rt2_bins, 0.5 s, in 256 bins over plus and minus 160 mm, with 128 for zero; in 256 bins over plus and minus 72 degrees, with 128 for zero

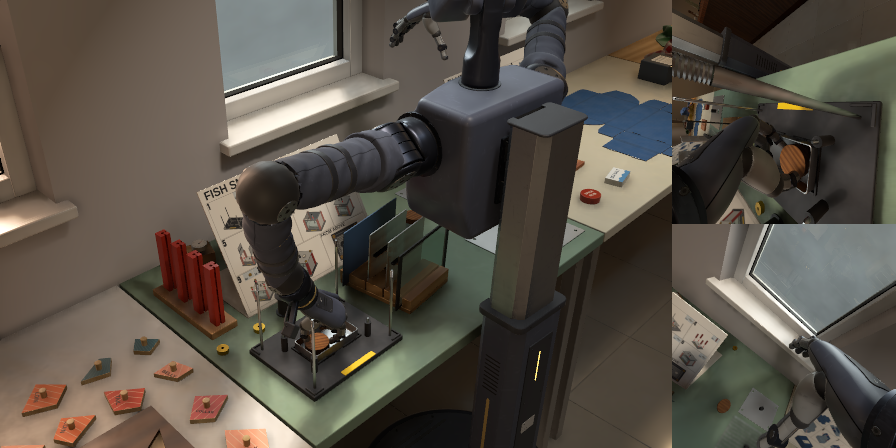R 383 -181 465, 0 0 -100, 99 14 0, 96, tips 15 -26 114, 21 121 115, 4 121 116, -13 121 112, -29 118 92. L 127 347 42, 39 -7 -92, 58 79 19, 24, tips 16 -19 124, 15 -71 125, 6 -45 63, -10 -43 56, -22 -42 51. Base. Camera -811 1096 1062, 65 -55 -53, -65 -76 -1

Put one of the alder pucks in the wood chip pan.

0 128 128 128 128 128 128 0 128 128 128 128 128 128 128 128 128 128 128 128 128 128 128 128 128 128 128 128 128 179 127 139 130 127 120 129 128 128 128 128 128 128 128 128 128 128 128 128
